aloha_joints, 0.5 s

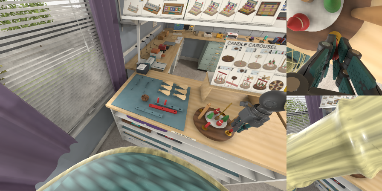R joints 146 57 20 125 -77 -59 40, 578 -364 119, 1 1 -100, 13 -99 -1, 7. Torso joints 671. Camera 125 29 661, 64 26 -72, 38 -93 0
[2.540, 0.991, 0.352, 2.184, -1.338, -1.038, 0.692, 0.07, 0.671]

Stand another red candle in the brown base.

[2.518, 0.985, 0.345, 2.183, -1.355, -1.014, 0.700, 0.00, 0.671]
